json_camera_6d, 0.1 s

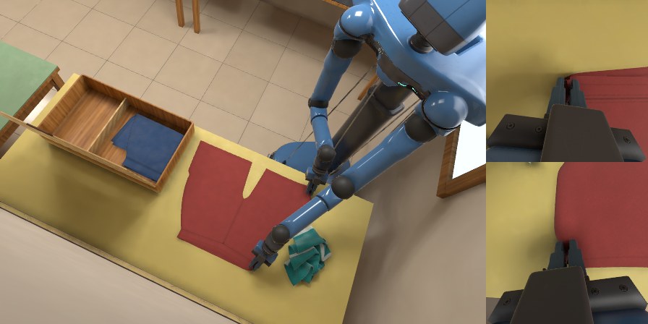R 323 142 1478, -21 80 56, -97 -26 1, 10. L 46 450 1321, -46 73 50, -77 -61 17, 11. Base. Camera 1403, 9 -38 -92
{"right": {"position": [0.323, 0.142, 1.478], "rotation": [-0.157, 0.540, -0.827, -0.965, -0.260, 0.013], "gripper": 0.010}, "left": {"position": [0.046, 0.450, 1.321], "rotation": [-0.434, 0.311, -0.846, -0.774, -0.610, 0.173], "gripper": 0.011}, "base": [0.000, 0.000, 0.000]}

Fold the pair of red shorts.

{"right": {"position": [0.322, 0.143, 1.482], "rotation": [-0.160, 0.546, -0.822, -0.966, -0.259, 0.016], "gripper": 0.007}, "left": {"position": [0.046, 0.452, 1.325], "rotation": [-0.438, 0.314, -0.842, -0.774, -0.609, 0.175], "gripper": 0.008}, "base": [0.000, 0.000, 0.000]}
